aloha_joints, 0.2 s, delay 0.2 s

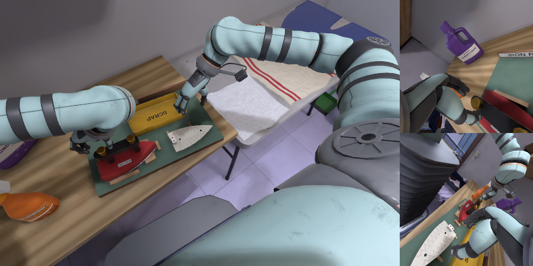R joints 48 69 -48 111 127 -76 -31, 396 -201 179, 0 -1 -100, -7 100 -1, 51, tips 13 8 104, 18 71 105, 4 71 105. L joints 85 28 -87 104 127 -145 -142, 411 78 156, -1 0 -100, -38 -92 0, 45, tips 13 -11 104, 18 -68 105, 4 -68 105. Torso joints 306. Base. Camera 88 -36 620, 43 -27 -86, -49 -87 3
[1.481, 0.494, -1.519, 1.812, 2.214, -2.530, -2.481, 0.56, 0.013, -0.011, 0.104, 0.018, -0.068, 0.105, 0.004, -0.068, 0.105, 0.829, 1.213, -0.836, 1.941, 2.220, -1.320, -0.543, 0.63, 0.013, 0.008, 0.104, 0.018, 0.071, 0.105, 0.004, 0.071, 0.105, 0.306, 0.000, 0.000, 0.000]

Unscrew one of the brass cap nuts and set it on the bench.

[1.458, 0.491, -1.509, 1.807, 2.189, -2.533, -2.496, 0.45, 0.013, -0.017, 0.104, 0.018, -0.062, 0.105, 0.004, -0.062, 0.105, 0.829, 1.213, -0.836, 1.941, 2.220, -1.320, -0.543, 0.63, 0.012, 0.008, 0.104, 0.018, 0.071, 0.105, 0.004, 0.071, 0.105, 0.307, 0.000, 0.000, 0.000]
